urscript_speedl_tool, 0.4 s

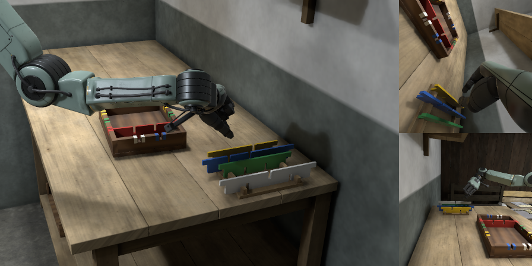R 83 546 1154, 54 80 26, -20 -18 96, 3, tips 19 40 148, 21 73 150, 8 52 89, -14 48 80. Base. Camera 662, 1 44 90, 100 -3 0

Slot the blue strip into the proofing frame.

speedl(in_tool([0.006, -0.047, 0.067, -0.03, 0.06, -0.40]), a=5)
rq_move(248)
set_thumb([0.000, 0.000, 0.000])
set_index([0.000, 0.000, 0.000])
set_middle([0.000, 0.000, 0.000])
set_ring([0.000, 0.000, 0.000])
set_base([0.000, 0.000, 0.000])
